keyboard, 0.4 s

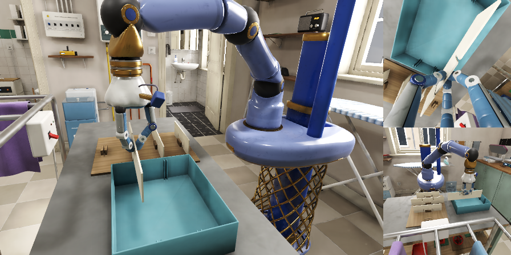R -122 202 432, 1 100 0, -94 1 -33, 0, tips 0 -10 146, 5 3 145, -5 3 146. Base. Camera 353, 1 34 94, 100 -3 0

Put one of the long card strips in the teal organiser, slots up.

> d30 f12 s43 z14
